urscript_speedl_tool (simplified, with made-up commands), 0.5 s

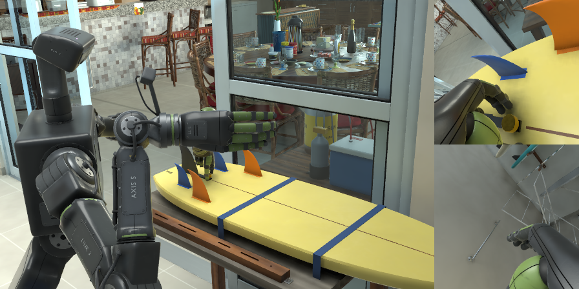R 46 275 930, 73 13 67, 69 -11 -72, 96, tips 15 -12 123, 21 106 124, 4 106 125, -13 107 122, -28 104 102. L -75 786 1870, 0 100 1, -13 1 -99, 52, tips 16 -11 124, 24 -77 125, 6 -77 126, -10 -41 64, -22 -39 59. Base. Camera 1630, -2 33 94, 100 5 0

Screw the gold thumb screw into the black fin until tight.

right: speedl(in_tool([0.000, -0.001, -0.001, 0.00, 0.00, 0.00]), a=5)
right: rq_move(0)
right: set_thumb([0.000, 0.000, 0.000])
right: set_index([0.000, 0.000, 0.000])
right: set_middle([0.000, 0.000, 0.000])
right: set_ring([0.000, 0.000, 0.000])
right: set_little([0.000, 0.000, 0.000])
left: speedl(in_tool([0.000, 0.009, -0.082, 0.02, 0.03, -0.03]), a=5)
left: rq_move(134)
left: set_thumb([0.000, -0.002, 0.000])
left: set_index([0.000, 0.000, 0.000])
left: set_middle([0.000, 0.000, 0.000])
left: set_ring([0.000, 0.000, 0.003])
left: set_little([0.000, 0.000, 0.000])
set_base([0.001, 0.000, 0.002])
